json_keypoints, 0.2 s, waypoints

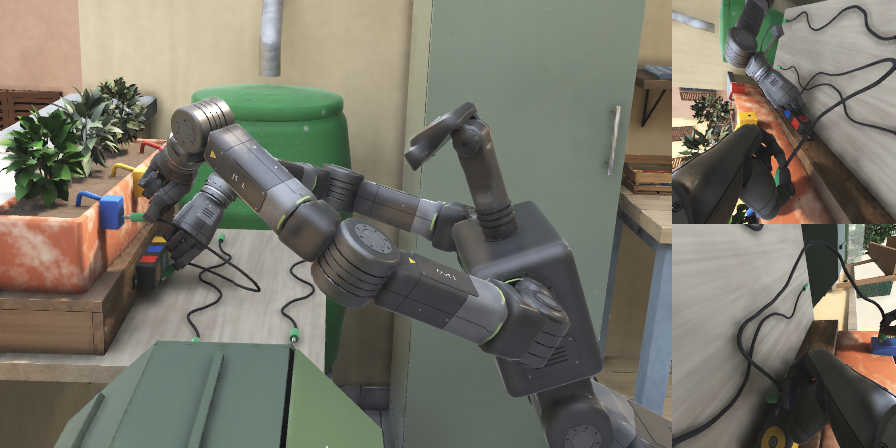R 708 -62 36, 62 -12 -78, 2 99 -14, 0, tips 18 37 106, 19 51 108, 6 45 62, -11 43 56, -22 42 51. L 715 127 177, 61 10 -79, 2 99 14, 0, tips 19 -37 105, 20 -52 106, 6 -45 62, -10 -43 56, -22 -41 51. Base. Camera 425 1451 600, -1 -95 -30, -100 0 4
{"right": {"points": [633.9, -47.2, 129.3, 708.1, -71.7, 37.7, 708.5, -51.9, 34.9], "thumb": [17.8, 37.0, 105.5], "index": [19.2, 51.3, 107.7], "middle": [6.3, 44.9, 62.4], "ring": [-10.5, 43.4, 55.5], "little": [-22.0, 41.8, 50.8]}, "left": {"points": [642.0, 114.7, 271.4, 715.1, 136.4, 178.2, 714.6, 116.6, 175.3], "thumb": [18.6, -37.3, 105.1], "index": [19.9, -51.9, 106.4], "middle": [6.5, -45.3, 62.4], "ring": [-10.1, -43.5, 55.6], "little": [-21.8, -41.4, 50.7]}, "base": [0.0, 0.0, 0.000]}

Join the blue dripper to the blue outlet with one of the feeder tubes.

{"right": {"points": [639.1, -48.3, 125.7, 713.3, -73.2, 34.0, 713.7, -53.1, 31.2], "thumb": [19.3, 53.2, 97.3], "index": [22.3, 35.5, 97.5], "middle": [6.3, 44.8, 63.2], "ring": [-10.8, 43.7, 55.3], "little": [-21.3, 41.0, 51.5]}, "left": {"points": [651.6, 117.3, 267.9, 724.2, 139.4, 174.4, 723.8, 119.6, 171.6], "thumb": [20.1, -53.8, 96.8], "index": [22.2, -36.3, 97.6], "middle": [6.5, -44.6, 62.6], "ring": [-10.2, -43.7, 55.3], "little": [-21.1, -40.6, 51.6]}, "base": [-0.2, 0.0, 0.000]}
